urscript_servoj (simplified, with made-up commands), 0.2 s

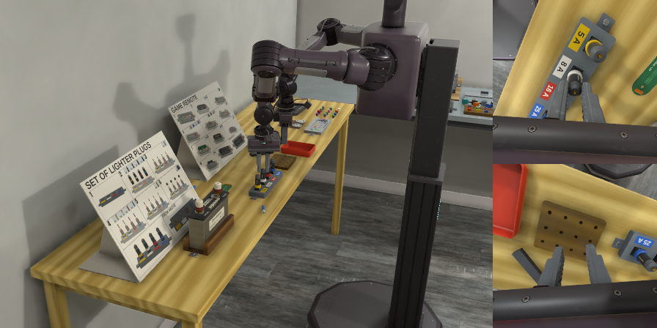R joints 91 31 -112 103 -69 -4 137, 439 -117 908, 0 0 -100, -40 92 0, 28. L joints 99 25 -128 102 -55 1 -80, 439 119 877, 0 0 -100, 90 43 0, 17. Torso joints 795. Base. Camera -160 1788 1661, 34 -85 -40, -93 -37 1
right: servoj([1.5955, 0.5483, -1.9485, 1.7946, -1.2070, -0.0624, 2.3938])
right: rq_move(189)
left: servoj([1.7224, 0.4338, -2.2309, 1.7741, -0.9633, 0.0183, -1.3915])
left: rq_move(216)
set_torso([0.795])
set_base([0.000, 0.000, 0.0000])

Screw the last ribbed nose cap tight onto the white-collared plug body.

right: servoj([1.5991, 0.5494, -1.9463, 1.7973, -1.2101, -0.0599, 2.3952])
left: servoj([1.7356, 0.4279, -2.2437, 1.7766, -0.9541, 0.0268, -1.8912])
left: rq_move(225)
set_torso([0.793])
set_base([0.000, 0.000, 0.0001])
